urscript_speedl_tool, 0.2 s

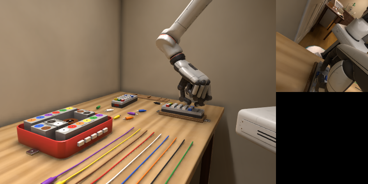R 237 233 824, -3 100 1, 82 4 -57, 4, tips 24 47 155, 26 80 158, 9 64 89, -15 61 80, -31 60 72. Base. Camera 281, 1 21 98, 100 -3 0

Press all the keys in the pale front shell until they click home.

speedl(in_tool([-0.002, -0.042, -0.006, -0.12, 0.02, -0.28]), a=5)
rq_move(248)
set_thumb([0.000, 0.010, -0.005])
set_index([-0.003, 0.010, -0.003])
set_middle([0.000, -0.011, 0.040])
set_ring([0.001, -0.014, 0.030])
set_little([-0.001, -0.009, 0.022])
set_base([0.000, 0.000, 0.00])
